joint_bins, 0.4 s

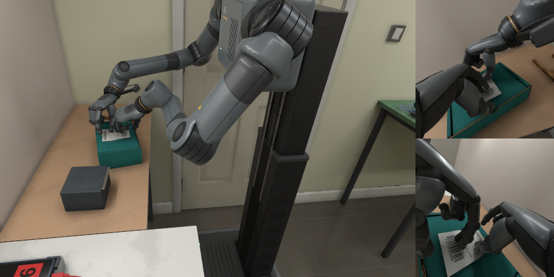R joints 10 43 -25 98 89 -45 -41, 525 -149 96, 2 42 -91, 61 71 34, 26, tips 17 17 124, 26 75 125, 6 44 75, -13 40 67. L joints 35 15 -82 94 -8 -70 108, 446 -158 96, 7 -34 -94, -100 -8 -5, 31, tips 17 -20 123, 25 -67 124, 6 -67 124, -13 -40 66. Torso joints 830. Base. Camera 328 766 626, -18 -83 -53, -98 17 6

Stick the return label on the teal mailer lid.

128 128 128 128 128 128 128 94 128 129 127 128 128 128 128 128 128 128 128 128 124 128 131 124 138 140 125 65 129 126 128 128 128 128 128 128 128 128 128 128 128 128 128 128
